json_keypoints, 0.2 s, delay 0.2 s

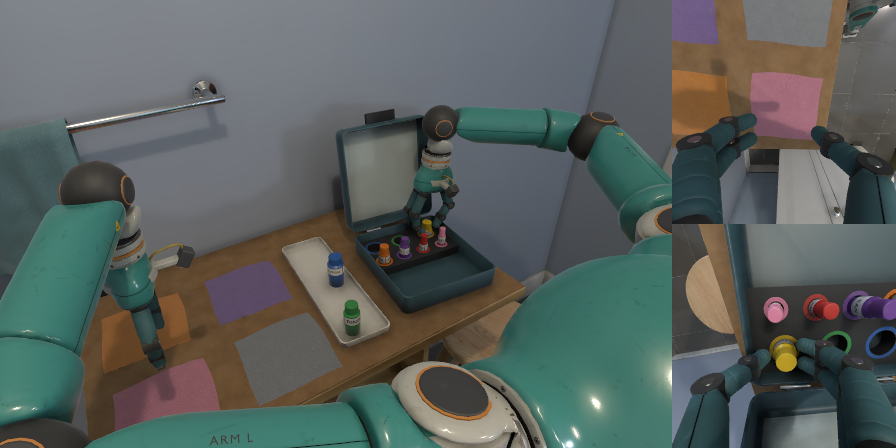R 549 -193 50, 0 6 -100, 19 98 6, 29, tips 0 -24 145, 12 22 147, -12 23 147. L 472 419 140, 0 1 -100, -99 11 0, 59, tips 0 39 145, 12 -38 147, -12 -38 146. Camera -40 427 593, 71 -45 -54, -56 -83 -5
{"right": {"points": [548.8, -200.5, 169.8, 544.2, -216.6, 48.5, 553.5, -168.9, 51.6], "thumb": [0.0, -23.5, 145.1], "index": [11.5, 22.0, 146.7], "middle": [-11.5, 22.5, 146.6]}, "left": {"points": [472.3, 417.4, 260.2, 432.4, 422.9, 140.3, 511.3, 414.5, 140.0], "thumb": [0.0, 38.8, 145.2], "index": [11.5, -37.6, 146.6], "middle": [-11.5, -37.6, 146.3]}}

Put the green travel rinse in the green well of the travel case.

{"right": {"points": [548.8, -200.5, 186.8, 544.1, -216.9, 65.5, 553.5, -168.7, 68.6], "thumb": [0.0, -23.5, 145.0], "index": [11.5, 22.2, 146.7], "middle": [-11.5, 23.4, 146.6]}, "left": {"points": [472.3, 417.3, 260.2, 432.2, 422.8, 140.4, 511.5, 414.3, 140.1], "thumb": [0.0, 39.1, 145.2], "index": [11.5, -37.7, 146.7], "middle": [-11.5, -38.0, 146.3]}}
